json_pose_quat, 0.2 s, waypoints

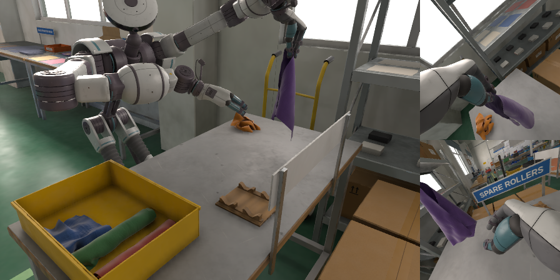R 749 25 1071, 27 77 -58, 94 -34 0, 30, tips 21 33 153, 30 83 155, 6 84 155. L 867 209 1273, 0 0 -100, -26 -97 0, 0, tips 20 -50 154, 32 -63 155, 5 -62 154. Base. Camera 1386 -961 1465, -56 71 -42, 78 62 1
{"right": {"position": [0.749, 0.025, 1.071], "rotation": [0.265, -0.728, -0.510, -0.374], "gripper": 0.030, "thumb": [0.021, 0.033, 0.153], "index": [0.030, 0.083, 0.155], "middle": [0.006, 0.084, 0.155]}, "left": {"position": [0.867, 0.209, 1.273], "rotation": [0.001, 0.992, -0.129, -0.001], "gripper": 0.000, "thumb": [0.020, -0.050, 0.154], "index": [0.032, -0.063, 0.155], "middle": [0.005, -0.062, 0.154]}, "base": [0.000, 0.000, 0.000]}

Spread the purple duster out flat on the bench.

{"left": {"thumb": [0.025, -0.082, 0.140], "index": [0.028, -0.041, 0.145], "middle": [0.006, -0.054, 0.149]}}
